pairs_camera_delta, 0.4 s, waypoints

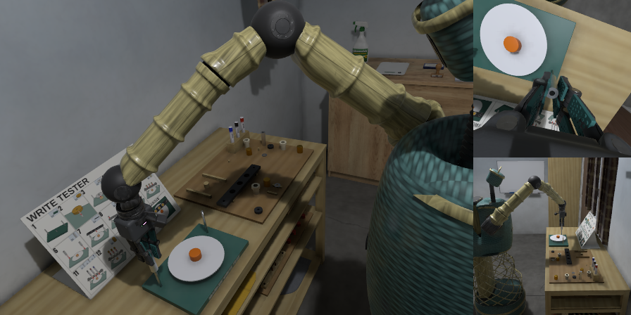R -232 254 870, 13 84 52, -52 51 -69, 15. Base. Camera 794, -13 -84 -53

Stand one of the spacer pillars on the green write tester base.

position x=+5 y=+33 z=+20 grip=-15 | base forward=+0 left=+0 turn_left=+0.0
